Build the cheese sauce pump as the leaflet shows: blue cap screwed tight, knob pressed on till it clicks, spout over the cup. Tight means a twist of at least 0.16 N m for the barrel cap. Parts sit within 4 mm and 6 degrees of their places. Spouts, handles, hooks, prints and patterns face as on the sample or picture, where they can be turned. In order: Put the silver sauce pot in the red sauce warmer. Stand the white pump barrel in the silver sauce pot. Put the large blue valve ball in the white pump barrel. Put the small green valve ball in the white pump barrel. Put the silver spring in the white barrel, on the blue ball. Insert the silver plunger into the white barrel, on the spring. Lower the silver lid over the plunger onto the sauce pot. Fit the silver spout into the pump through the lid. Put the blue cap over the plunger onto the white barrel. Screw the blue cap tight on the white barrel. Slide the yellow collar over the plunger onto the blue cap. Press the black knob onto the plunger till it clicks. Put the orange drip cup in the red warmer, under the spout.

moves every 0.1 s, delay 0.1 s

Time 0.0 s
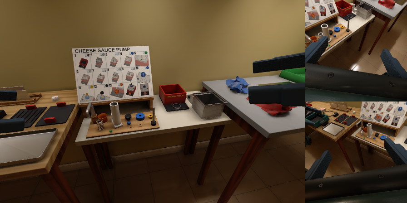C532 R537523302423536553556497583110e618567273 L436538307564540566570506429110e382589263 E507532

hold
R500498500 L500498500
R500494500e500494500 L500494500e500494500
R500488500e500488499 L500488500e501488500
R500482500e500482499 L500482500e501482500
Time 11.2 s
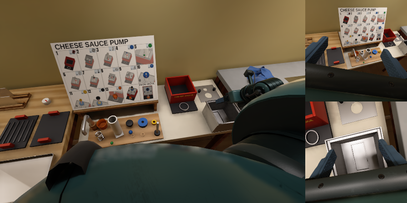C552 R589631352492588546599501516088e613584254 L405531264520540589597506476110e383582199 E475552

R500500492
R499500484
R499500480500499499500
R499500483
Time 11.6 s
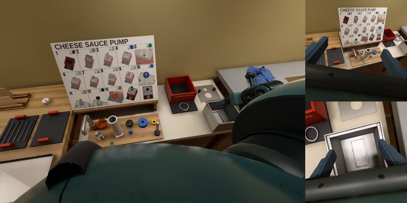C552 R588631348492588546599501516088e612584251 L405531264520540589597506476110e383582199 E475552

R499500490
hold
hold
hold
R500509500
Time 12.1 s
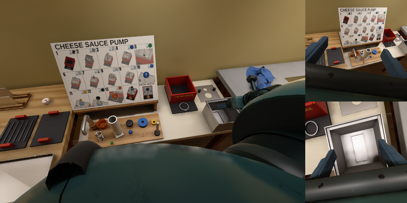C552 R588631344492588546599500516088e612583246 L405531264520540589597506476110e383582199 E475552

R500518500500499501500
R500524500
R500525501
R500523501
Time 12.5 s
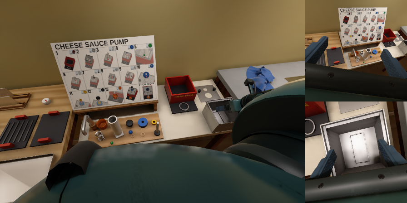C552 R588637344491588546598501517088e611585246 L405531264520540589597506476110e383582199 E475552

R500519500
R500511500
hold
hold
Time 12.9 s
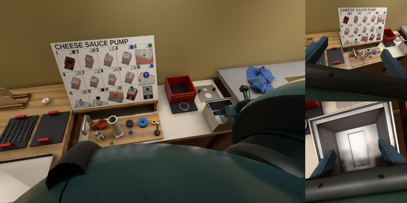C552 R588645344491588546598501517088e609587246 L405531264520540589597506476110e383582199 E475552

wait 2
R500500499500500500519
hold
R500500500
hold
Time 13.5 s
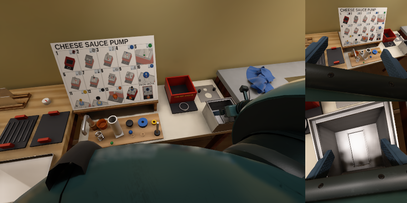C552 R588645344491588546598501517102e609587246 L405531264520540589597506476110e383582199 E475552

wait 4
R500498500
R500490501
R498478502
R494464505
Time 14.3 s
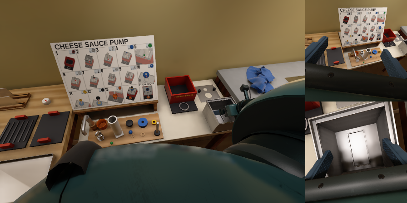C552 R588643344491588546598501517104e609587246 L405531264520540589597506476110e383582199 E475552

R489456510
R481456518
R474461526
R467469532
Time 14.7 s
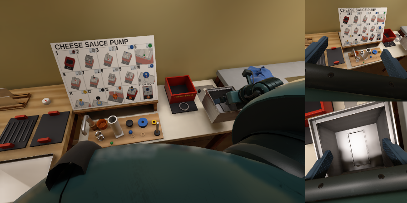C552 R582626350491589546599501517104e612584252 L405531264520540589597506476110e383582199 E475552

R464476535
R462484536
R462489537
R461492538
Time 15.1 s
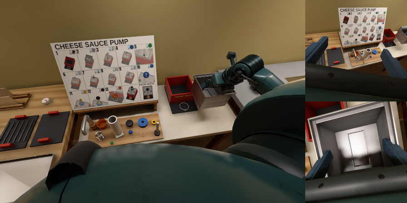C552 R567618364492589546599500517104e613582275 L405531264520540589597506476110e383582199 E475552

R462495538
R461497538501501501500e469510546
R460499537e461516541
R462502534e460516534
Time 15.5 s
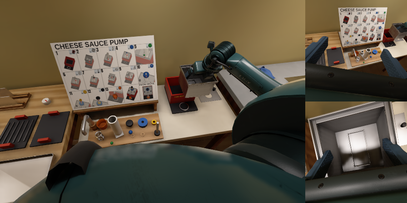C552 R552616380493588546599500516104e605582296 L405531264520540589597506476110e383582199 E475552

R468505530500499501500
R478510519
R489512509
R495509502
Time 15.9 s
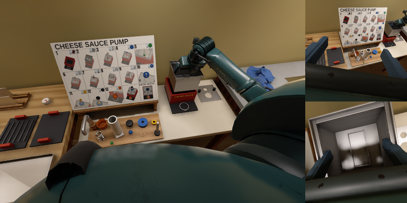C552 R541619391492589546599500516104e591587308 L405531264520540589597506476110e383582199 E475552

hold
R499500499
hold
hold
R500501499
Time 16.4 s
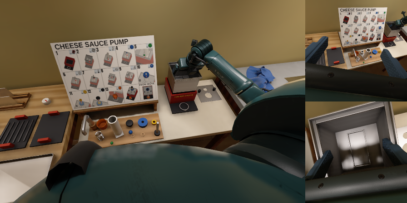C552 R540621391492588546599501516104e590588308 L405531264520540589597506476110e383582199 E475552

R500503499
R500504499
R499503499
R499503499
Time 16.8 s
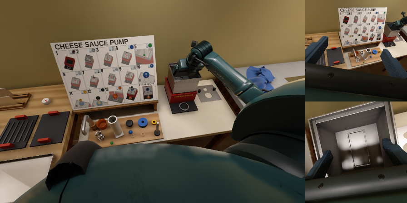C552 R540623391491588546599501517104e590588307 L405531264520540589597506476110e383582199 E475552

R500504500
R500504500
R500503499
R500501499
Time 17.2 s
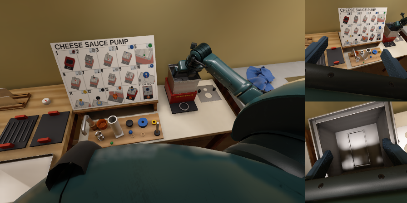C552 R540625391491588546599501517104e590589307 L405531264520540589597506476110e383582199 E475552

hold
hold
R500506500
R500514500
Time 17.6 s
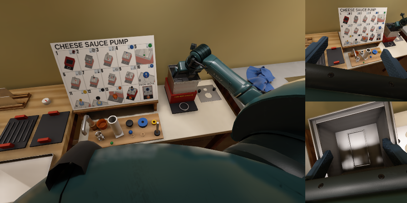C552 R540625391491588546599501517104e590589307 L405531264520540589597506476110e383582199 E475552

R500521499
R500521500
R500521500
R500521499
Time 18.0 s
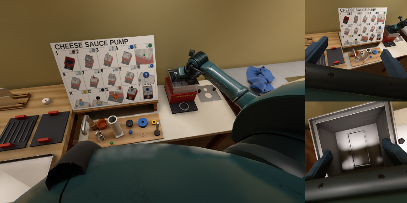C552 R540634391491588546599501517104e589591305 L405531264520540589597506476110e383582199 E475552

R501519499
R500515500
R500507500
R500503499
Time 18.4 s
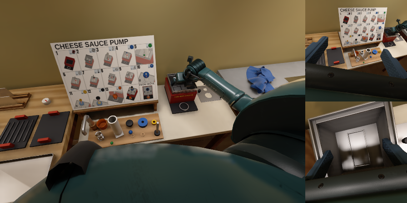C552 R540641391491588546599501517103e587593304 L405531264520540589597506476110e383582199 E475552

hold
hold
R500501499499500501490
R500499499499500501490
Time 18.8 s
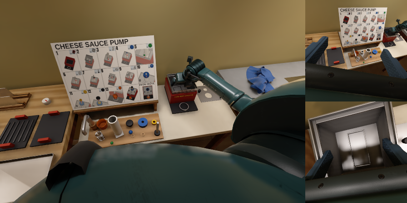C552 R540642391492588547599500517104e587593304 L405531264520540589597506476110e383582199 E475552

R500491500500500501490
R500482500500500500496
R498473498500497500500
R496468494500493500500
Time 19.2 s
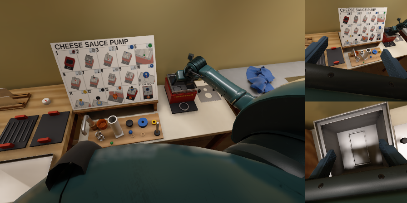C552 R540637391491588546599501517090e588592304 L405531264520540589597506476110e383582199 E475552

R489470485500487500500
R481477474499483499500e511494496
R476485467499481499500
R475490465500480499500
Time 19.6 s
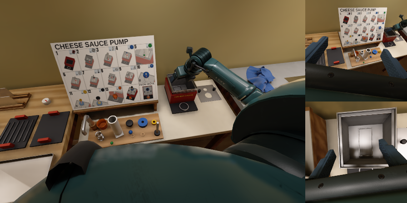C552 R534626383483589543593500536090e593589305 L405531264520540589597506476110e383582199 E475552

R474495464500480499500
R474497464499480499500
R474498463499480499500
R474499463499480499500
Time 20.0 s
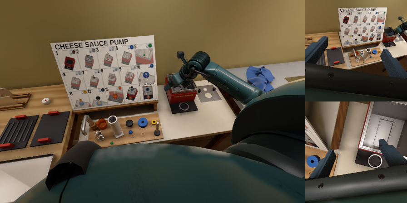C552 R524623368473589537579499561090e596587302 L405531264520540589597506476110e383582199 E475552

R473500464499480499500
R472501465499480499500
R469501467500480499500
R467500468500480499500
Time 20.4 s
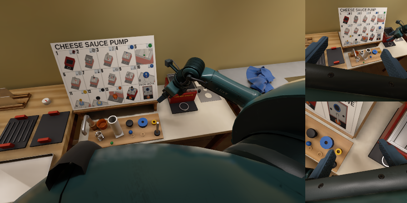C552 R513623353465590527558498581090e597587302 L405531264520540589597506476110e383582199 E475552

R466500470499481499500
R465500471499481499500
R464500474499480500500
R462500476499480499500e470512510
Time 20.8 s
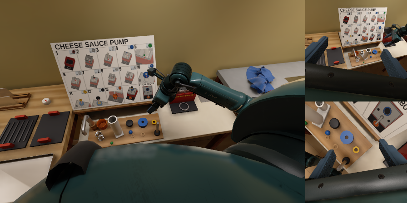C552 R498623340460590516533498594090e589591305 L405531264520540589597506476110e383582199 E475552

R461500478499480499500e466512511
R461500480499480499500
R461500482499481499500
R460500483500481500500
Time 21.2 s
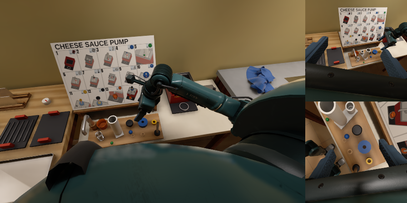C552 R482623331459591503504499600090e576595310 L405531264520540589597506476110e383582199 E475552

R459500484500480500500
R460500486499481499500
R461499488499482499500
R464499490500483500500
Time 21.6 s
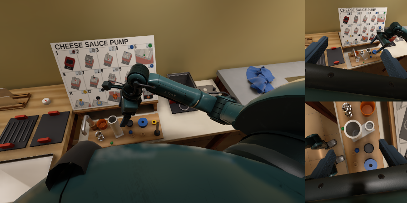C552 R465623325461592491477500597090e559595315 L405531264520540589597506476110e383582199 E475552

R471499493500486500500
R480500495500490500500
R490500498500495500500
R496500499
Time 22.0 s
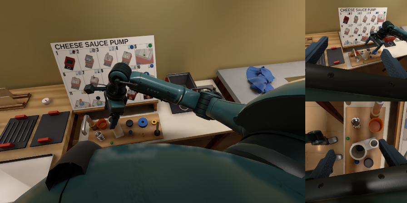C552 R454623322464592484459500591090e546593318 L405531264520540589597506476110e383582199 E475552

Re498503497
hold
hold
R502508501500500500466
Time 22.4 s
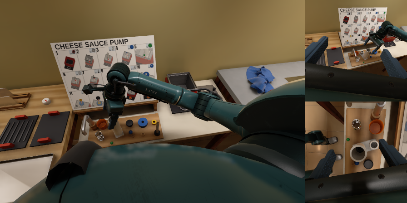C552 R454623322464592484459500591090e545594318 L405531264520540589597506476110e383582199 E475552

R502516501
R502523501
R501524500
R500522500
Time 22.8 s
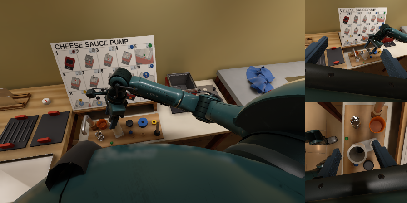C552 R454630322464592484458500591062e546595316 L405531264520540589597506476110e383582199 E475552

R500517500
R500509500
hold
hold
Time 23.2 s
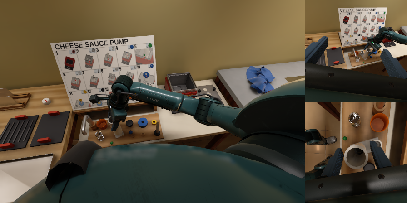C552 R454636322464592484458500591056e547597315 L405531264520540589597506476110e383582199 E475552

hold
R500500500500500499474
hold
hold
hold
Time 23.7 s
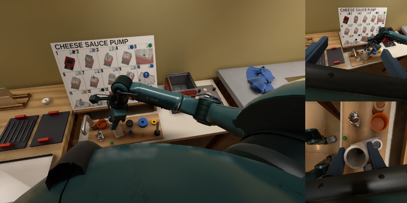C552 R455636322465592484458500591040e546597315 L405531264520540589597506476110e383582199 E475552

hold
hold
R500496500500502500500
R500489500500504500500
R500481501500508500500
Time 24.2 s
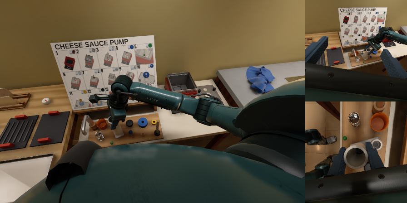C552 R455635322465592484460500592039e547597315 L405531264520540589597506476110e383582199 E475552

R500476502500513500500
R501473503500517500500
R502472503500518500500e499501499
R504472503500519500500
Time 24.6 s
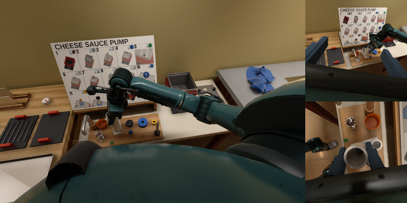C552 R455625323462592492479500598039e547596316 L405531264520540589597506476110e383582199 E475552

R506472502500520500500
R508472504500520500500
R510474505500519500500
R512474505500519500500e504490510
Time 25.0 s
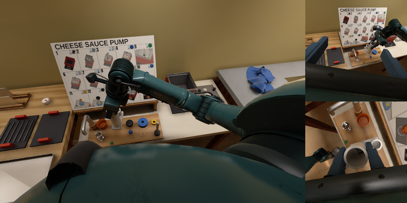C552 R458613325461592503507500600039e546596316 L405531264520540589597506476110e383582199 E475552

R514476505500519500500e510483517
R517477506500520500500e514479520
R520480507500520500500e516478519
R523483507500520500500e518477517
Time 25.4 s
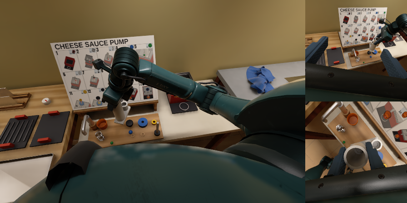C552 R464603327463592514535500594039e550590322 L405531264520540589597506476110e383582199 E475552

R525486507500519500500e520476515
R526488508499519500500e522476513
R527491508499519500500e522478510
R528494508500520500500e522481507
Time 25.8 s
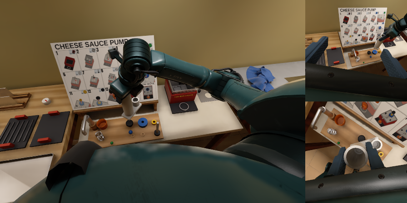C552 R473598330468592522557500582039e558580328 L405531264520540589597506476110e383582199 E475552

R528495510500520499500e522482506
R527495511500520499500e520482505
R527495513500519500500e520482503
R527495514500520500500e518488500
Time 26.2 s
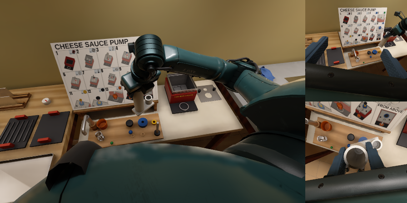C552 R486596334477592531580500560039e567572331 L405531264520540589597506476110e383582199 E475552

R526495515500520500500e516490499
R524496516500519500500e516485500
R524496518500519500500e516485500
R524495519500519500500e514485500
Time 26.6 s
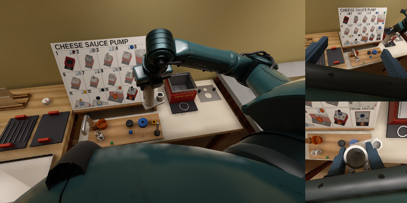C552 R497594341486592536594500535039e575567330 L405531264520540589597506476110e383582199 E475552

R524495519500520500500e514484500
R523495520500520500500e511487499
R522495521500519500500e508492498
R521496522500519499500e507490500
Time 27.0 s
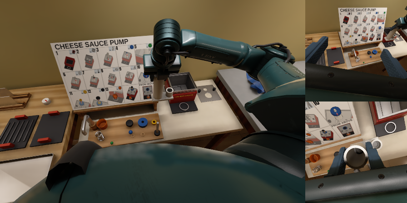C552 R507592349497592539600501507039e581561330 L405531264520540589597506476110e383582199 E475552

R521496523500520500500e507488500
R520496523500520500500e506490500
R519496523500520500500e505492500
R518496523500519500500e501488502
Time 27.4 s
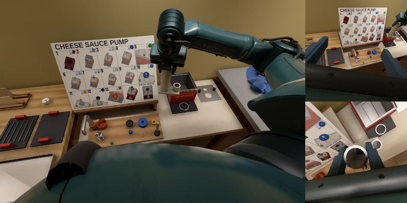C552 R515591359508592538598500479039e584557330 L405531264520540589597506476110e383582199 E475552

R518496523500519500500e501488502
R518496523500519500500e499492502
R517497523500519500500e497491503
R517497524500520500500e498490503
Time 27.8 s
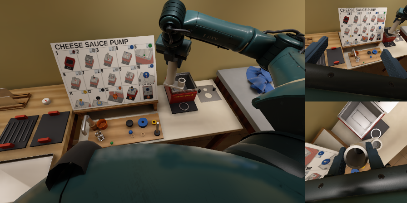C552 R523590369518592534588500452039e584553331 L405531264520540589597506476110e383582199 E475552

R516498524500520500500e494493504
R516499524500520500500
R516501523500519500500
R517502523500519500500
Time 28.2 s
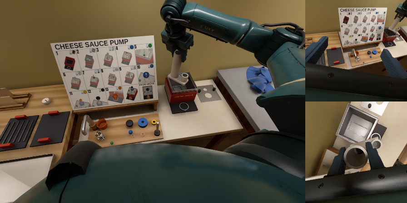C552 R530589379527592527570500429039e582550332 L405531264520540589597506476110e383582199 E475552

R517504523500519500500
R516506522500519500500
R515510521500520500500
R513513520500520500500
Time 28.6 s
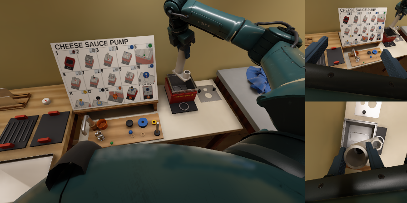C552 R537591389534592518548500412039e579550334 L405531264520540589597506476110e383582199 E475552

R512518517500519500500
R510521513500518499500
R507524508500518499500
R503523504500515500500
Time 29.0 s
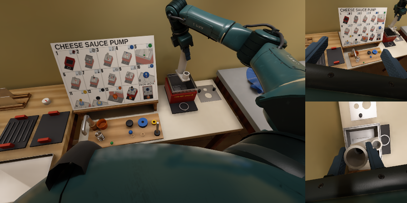C552 R541599395538592508522500402039e572553335 L405531264520540589597506476110e383582199 E475552

R501518501500510500500
R500512500500505500500
hold
hold
